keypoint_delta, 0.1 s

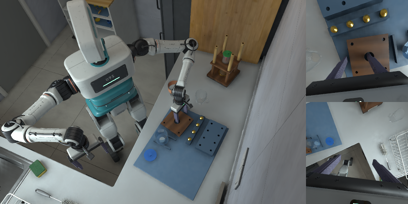R -391 1103 404, 0 100 0, -84 0 -55, 128. L 52 1401 780, 5 100 -5, -64 0 -76, 80. Base. Camera 2198, -8 84 54, 100 10 0

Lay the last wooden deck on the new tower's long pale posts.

R500500500 L500500500523499527477499472 B500500500
